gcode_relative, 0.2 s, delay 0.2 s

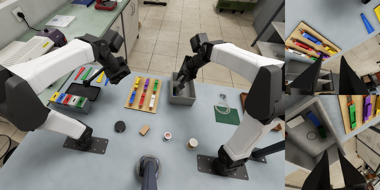R 423 -100 111, 36 28 -89, 18 92 36, 24. L 335 219 151, 40 -17 -90, 79 57 24, 40. Camera -87 12 636, 59 10 -80, 16 -99 0

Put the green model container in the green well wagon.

T1 G91 G1 X1.1 Y0.1 Z0.3 A0.1 B-0.2 C-0.2 S23.5
T2 G91 G1 X-0.7 Y1.1 Z-1.0 A0.1 B0.0 C0.7 S40.0
